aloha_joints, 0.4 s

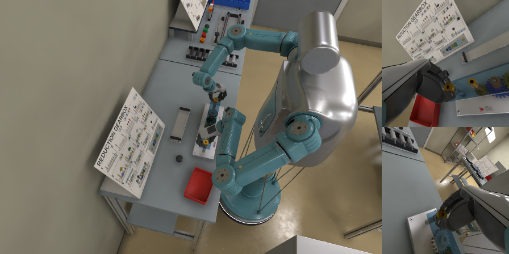R joints 83 19 -103 87 102 -104 -144, 367 -143 107, 0 0 -100, -83 -56 0, 23, tips 15 27 124, 21 66 125, 5 65 125. L joints 56 35 -86 130 21 -109 107, 367 137 107, -1 0 -100, -92 -39 1, 23, tips 15 -27 125, 21 -66 126, 4 -64 126. Torso joints 408. Base. Camera 342 798 1180, 9 -56 -82, -97 -23 5
[0.986, 0.611, -1.502, 2.272, 0.361, -1.907, 1.876, 0.23, 0.015, -0.027, 0.125, 0.021, -0.066, 0.126, 0.004, -0.064, 0.126, 1.441, 0.330, -1.793, 1.511, 1.776, -1.813, -2.519, 0.24, 0.015, 0.027, 0.124, 0.021, 0.066, 0.125, 0.005, 0.065, 0.125, 0.408, 0.000, 0.000, 0.000]

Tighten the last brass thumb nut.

[1.075, 0.809, -1.597, 2.344, 0.356, -1.476, 1.502, 0.06, 0.016, -0.037, 0.123, 0.021, -0.060, 0.124, 0.004, -0.061, 0.124, 1.409, 0.427, -1.734, 1.466, 1.919, -1.685, -2.205, 0.07, 0.016, 0.036, 0.122, 0.021, 0.060, 0.124, 0.005, 0.063, 0.125, 0.408, 0.000, 0.000, 0.000]
